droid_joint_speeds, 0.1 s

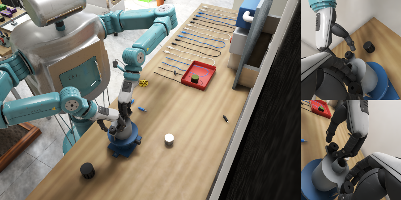R joints 118 44 -102 113 89 -50 19, 505 -92 174, 0 -1 -100, 61 80 -1, 31, tips 16 24 125, 22 70 126, 4 70 125. L joints 117 32 -100 112 86 -50 26, 475 11 175, 0 0 -100, -51 86 0, 31, tips 15 -24 125, 22 -69 125, 4 -69 126. Torso joints 229. Camera 1016 -354 920, -50 46 -73, 70 71 -3

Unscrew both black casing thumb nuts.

[-0.62, -0.17, 0.78, 0.34, -1.24, -1.34, 2.12, 0.80, 0.000, 0.000, 0.000, 0.000, -0.015, 0.001, 0.000, 0.000, 0.000, -0.77, -0.14, 0.86, -0.73, 1.00, -0.79, -2.48, 0.80, 0.000, 0.000, 0.000, 0.000, 0.012, -0.003, -0.004, 0.011, 0.000, 0.006]
